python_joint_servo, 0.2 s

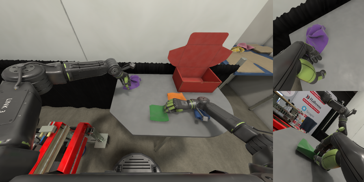R joints 31 54 -49 75 145 -74 -106, 411 -208 808, 0 67 -74, -1 74 67, 0, tips 16 42 122, 22 58 125, 4 57 125, -13 54 122, -27 56 109. L joints 93 28 -105 84 79 -52 65, 567 55 893, -23 -25 -94, -97 6 22, 29, tips 15 -25 124, 21 -69 125, 4 -69 125, -12 -70 122, -28 -71 109. Torso joints 393. Base. Head 0 48. Camera 102 -2 1360, 67 0 -74, 0 -100 0
right.servo_j([0.542, 0.935, -0.864, 1.314, 2.538, -1.287, -1.858])
right.gripper.move(0.000)
right.move_thumb(0.016, 0.042, 0.122)
right.move_index(0.022, 0.058, 0.125)
right.move_middle(0.004, 0.057, 0.125)
right.move_ring(-0.013, 0.054, 0.122)
right.move_little(-0.027, 0.056, 0.109)
left.servo_j([1.623, 0.485, -1.827, 1.470, 1.385, -0.913, 1.139])
left.gripper.move(0.029)
left.move_thumb(0.015, -0.025, 0.124)
left.move_index(0.021, -0.069, 0.125)
left.move_middle(0.004, -0.069, 0.125)
left.move_ring(-0.012, -0.070, 0.122)
left.move_little(-0.028, -0.071, 0.109)
torso.move(0.393)
base.move(0.000, 0.000, 0.000)
head.move(-0.001, 0.837)

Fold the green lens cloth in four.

right.servo_j([0.542, 0.936, -0.863, 1.323, 2.537, -1.281, -1.852])
right.gripper.move(0.013)
right.move_thumb(0.015, 0.030, 0.124)
right.move_index(0.021, 0.063, 0.125)
right.move_middle(0.004, 0.063, 0.125)
right.move_ring(-0.013, 0.063, 0.122)
right.move_little(-0.028, 0.064, 0.109)
